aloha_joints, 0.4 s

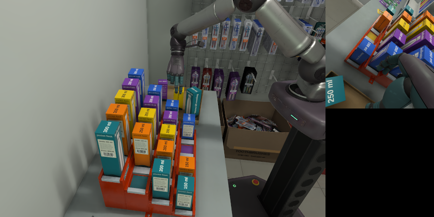R joints 22 52 -32 77 52 82 -138, 486 -263 210, -5 -9 -99, 30 95 -10, 71, tips 15 3 125, 24 90 126, 6 90 125, -10 40 66, -21 39 59. Torso joints 798. Base. Camera 731 596 721, -16 -80 -59, -98 18 1
[0.376, 0.907, -0.553, 1.348, 0.907, 1.424, -2.414, 0.74, 0.015, 0.003, 0.125, 0.024, 0.090, 0.126, 0.006, 0.090, 0.125, -0.010, 0.040, 0.066, -0.021, 0.039, 0.059, 0.798, 0.000, 0.000, 0.000]

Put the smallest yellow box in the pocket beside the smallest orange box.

[0.575, 1.095, -0.545, 1.142, 0.913, 1.471, -2.512, 0.75, 0.015, 0.003, 0.124, 0.024, 0.091, 0.126, 0.006, 0.091, 0.125, -0.010, 0.040, 0.065, -0.021, 0.039, 0.059, 0.798, 0.000, 0.000, 0.000]
